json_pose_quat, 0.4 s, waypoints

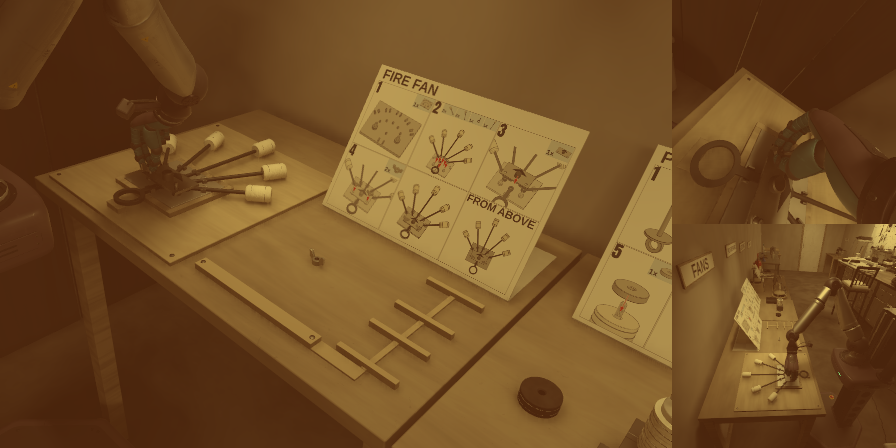R 417 65 54, -1 5 -100, 8 100 5, 8, tips 15 34 124, 23 58 125, 6 57 125, -10 43 56, -22 41 51. Base. Camera -189 -896 612, 67 52 -53, 65 -76 7
{"arm": {"position": [0.417, 0.065, 0.054], "rotation": [0.006, -0.040, -0.999, -0.027], "gripper": 0.008, "thumb": [0.015, 0.034, 0.124], "index": [0.023, 0.058, 0.125], "middle": [0.006, 0.057, 0.125], "ring": [-0.010, 0.043, 0.056], "little": [-0.022, 0.041, 0.051]}, "base": [0.000, 0.000, 0.000]}

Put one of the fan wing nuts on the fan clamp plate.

{"arm": {"position": [0.417, 0.065, 0.051], "rotation": [0.004, -0.119, -0.993, -0.028], "gripper": 0.000, "thumb": [0.016, 0.046, 0.120], "index": [0.022, 0.051, 0.122], "middle": [0.006, 0.050, 0.122], "ring": [-0.010, 0.042, 0.056], "little": [-0.021, 0.041, 0.051]}}
